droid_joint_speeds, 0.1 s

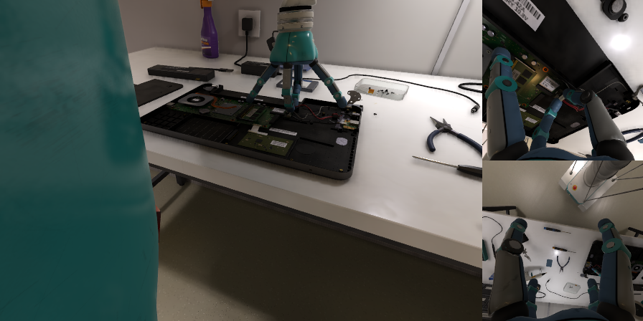R joints 118 27 -74 77 115 -97 -12, 418 22 316, 0 0 -100, 0 100 0, 126, tips 0 -73 123, 72 0 123, 0 72 123, -72 0 123. L joints 35 73 -34 99 -94 85 61, 433 419 27, -2 -16 -99, 83 55 -11, 7, tips 0 10 124, 90 0 114, 0 -10 123, -90 0 114. Torso joints 363. Camera 121 77 210, 41 71 -57, 87 -50 0

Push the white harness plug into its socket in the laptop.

[0.00, 0.00, 0.00, 0.01, 0.00, 0.00, 0.01, 0.00, 0.000, 0.000, 0.000, 0.000, 0.000, 0.000, 0.000, 0.000, 0.000, 0.000, 0.000, 0.000, 0.13, -0.07, -0.14, -0.01, -0.14, 0.18, 0.12, 1.00, 0.000, 0.000, 0.000, 0.000, 0.000, 0.000, 0.000, 0.000, 0.000, -0.009, 0.000, -0.009, 0.000]
